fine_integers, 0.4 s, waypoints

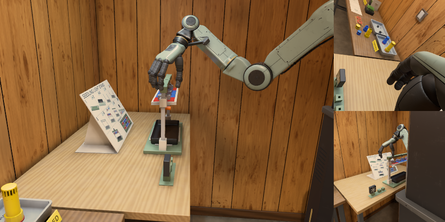R 173 595 319, -2 4 -100, -79 61 3, 79, tips 19 7 149, 27 105 150, 5 105 150, -16 106 145. Base. Camera -821 467 489, 95 13 -27, 14 -99 1
17317,59516,31869,-13777,28210,603,7909,1941,707,14874,2717,10506,15037,487,10545,14988,-1591,10578,14545,0,0,0

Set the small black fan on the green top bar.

5794,58194,23220,-19706,24691,248,7891,1959,736,14872,2712,10527,15036,490,10566,14991,-1588,10598,14545,4,0,3
